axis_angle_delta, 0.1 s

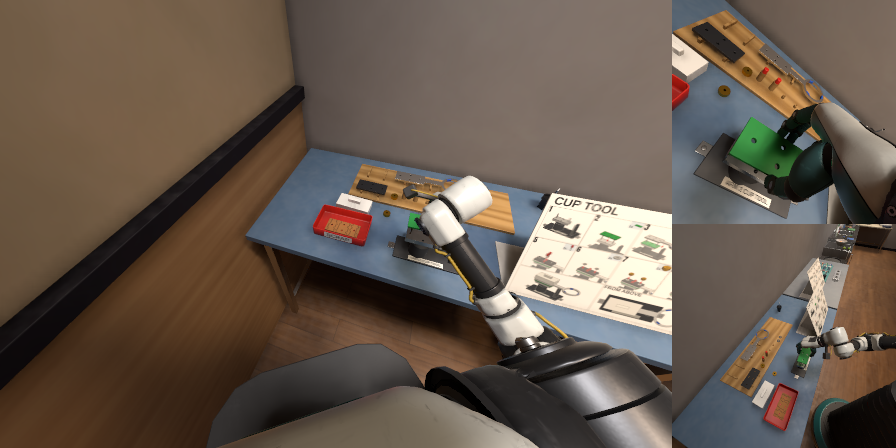R 408 -397 154, 0 -1 -100, 83 -56 0, 50, tips 15 14 125, 24 79 126, 6 79 125, -10 42 56, -22 41 51. Base. Head -15 50. Camera 63 -25 663, 62 -16 -77, -26 -97 0

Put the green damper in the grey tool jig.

position: 0.2 0.0 -0.1; rotation: 0.65 0.74 -0.19 0.1; gripper: 3.5; thumb: 0.1 1.6 -0.2; index: 0.0 -0.9 -0.1; middle: 0.0 -0.9 -0.2; ring: 0.0 0.0 0.0; little: 0.1 -0.1 0.1
